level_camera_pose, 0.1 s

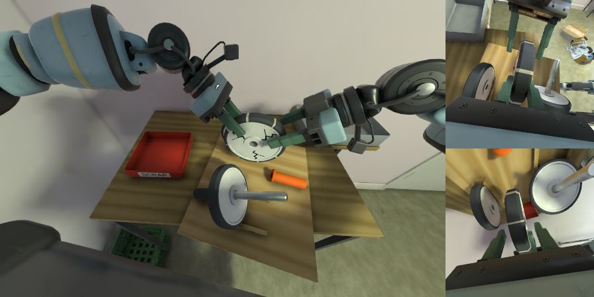R 124 239 259, -73 64 22, -28 1 -96, 60. L 44 237 280, 68 71 -18, -27 0 -96, 28. Base. Head 12 49. Camera 1160, 0 75 66, 100 0 0
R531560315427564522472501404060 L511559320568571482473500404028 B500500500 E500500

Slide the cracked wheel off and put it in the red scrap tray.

R531560315427564523472502404071 L511559320568571482473501404000 E499500
